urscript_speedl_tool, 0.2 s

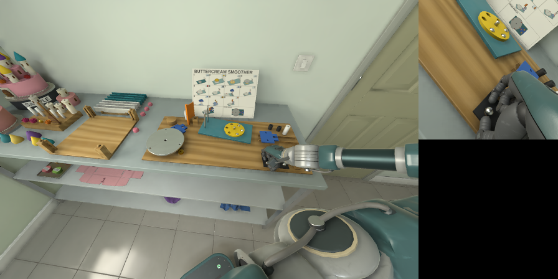R 265 545 369, -1 100 3, -24 -3 97, 13, tips 18 27 106, 17 66 108, 6 44 74, -10 40 66, -22 39 59. Base. Head -29 46. Camera 554, 0 72 69, 100 0 0

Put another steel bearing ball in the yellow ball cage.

speedl(in_tool([0.000, -0.001, 0.002, 0.00, 0.00, 0.00]), a=5)
rq_move(221)
set_thumb([0.000, 0.000, 0.000])
set_index([0.000, 0.000, 0.000])
set_middle([0.000, 0.000, 0.000])
set_ring([0.000, 0.000, 0.000])
set_little([0.000, 0.000, 0.000])
set_base([0.000, 0.000, 0.00])
set_head([0.00, 0.00])
